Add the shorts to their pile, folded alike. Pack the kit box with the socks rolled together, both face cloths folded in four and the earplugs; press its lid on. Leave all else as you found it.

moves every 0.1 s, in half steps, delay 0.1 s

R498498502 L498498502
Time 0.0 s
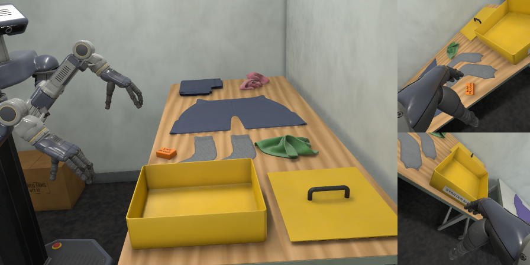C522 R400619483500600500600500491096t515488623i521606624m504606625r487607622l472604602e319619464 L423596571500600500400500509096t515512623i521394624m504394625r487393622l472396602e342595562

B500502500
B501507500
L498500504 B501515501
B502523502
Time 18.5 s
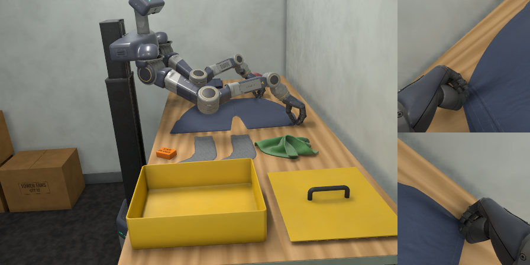C522 R599654650500600500600500498000t515544621i519559624m504556624r488555622l472557609e500612620 L571654757500600500400500501000t518454620i524441625m504442624r488445622l472443609e489613709

R494500500t506532481i502478491m501490496l500499500 L490506501t502471482i495522490l501502500
R494500500l500499500 Lm500510496r500502500
Ri503476490r500499500l500498500 Li496524490
Rm500490496 Li501525489l500501500
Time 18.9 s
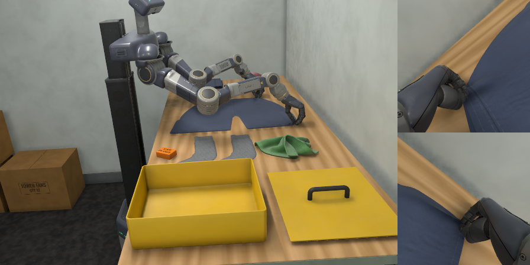C522 R598654650500600500600500499000t515544621i516560625m504556624r488554622l472556609e500612620 L570654757500600500400500501000t517452620i517440625m504445623r488447622l473445609e488613709

Rt505532480r500498500 Lt503472482m501508497
Ri497475489m501489495l501499500 Li500526489r500501500l500501500
Rt504531481 Lt501471482
Rm501489495r500499500l500499500 Lm500505498l500501500
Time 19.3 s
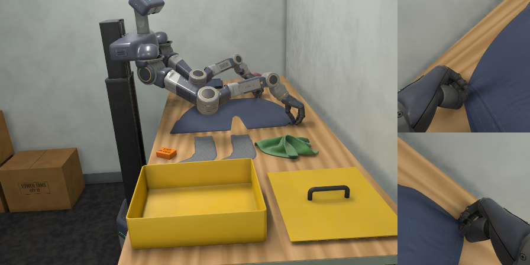C522 R598654650500600500600500498000t516546621i523558625m504555624r488552622l472554609e500612620 L570654757500600500400500501000t520452620i522441626m505450622r488448622l473446609e488613709

Rr500499500l500499500 Li497527488r500501500l500501500
Rt504532480m500488494l500499500 Lt501470481m500505498r500502500l500502500
Ri496475488r500499500
R496500500l500499500 L496506500i497528487
R492490500 L492500500t501469480e500492496
R486478501 L490492499
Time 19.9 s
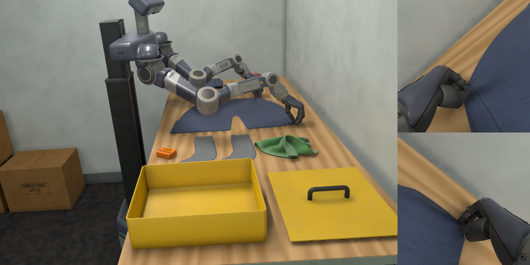C522 R598654650500600500600500498000t515547621i522559626m503555625r488551622l472552609e500612619 L570654757500600500400500501000t520452621i522440626m504452621r488450622l473448609e488613709

R482468501i497474488 L488484499
R478464501 L486480501
R478464501r500499500 L486478503
R478464503 L486476503
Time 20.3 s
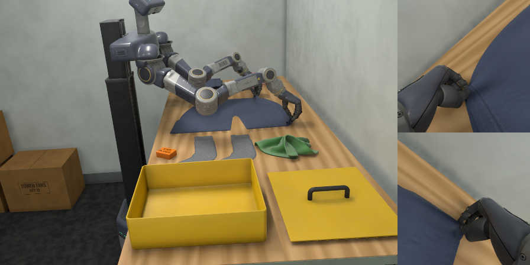C522 R594648650500600500600500498000t515547621i523558626m503555625r488551622l472552609e498612617 L567651757500600500400500501000t520451621i522440626m504453621r488450622l473448609e488611707

R478462503 L486476501r500501500
R478462501e497484486 L486476501
R478464501 L486476503
R478464501 L486478503
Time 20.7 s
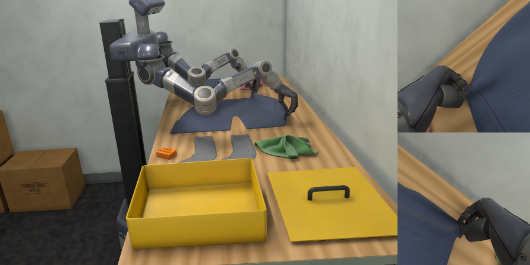C522 R590640650500600500600500498000t515547621i523558626m503555625r488550622l472552609e497610613 L565645757500600500400500501000t520451621i522440626m504453621r488451622l473448609e487609706

R478464503 L486480503
R480468503 L488480503
R482470501 L488480503
R484474501 L490484501
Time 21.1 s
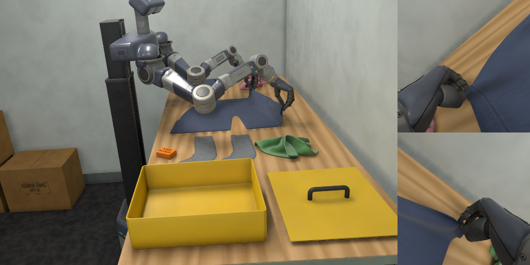C522 R585633650500600500600500498000t515547621i523558626m503555625r488550622l472552609e496608611 L562641757500600500400500501000t520451621i522440626m504453621r488451622l473448609e487608705

R490484503 L494490500
hold
R498498502
hold
hold
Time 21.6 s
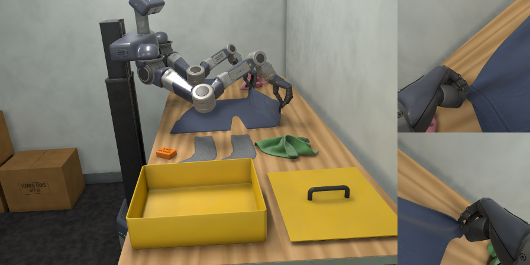C522 R584631650500600500600500498000t515547621i523558626m503555625r488550622l472552609e496606610 L562639757499600500400499501000t520451621i522440626m504453621r488451622l473448609e487607705

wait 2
R488484503500498498500 L492494502500500498500e500492498
R478472503500500496500 L486486503500500496500
R470464502500500496500 L482482501500500496500
R468464500500500496500 L482482501500500496500
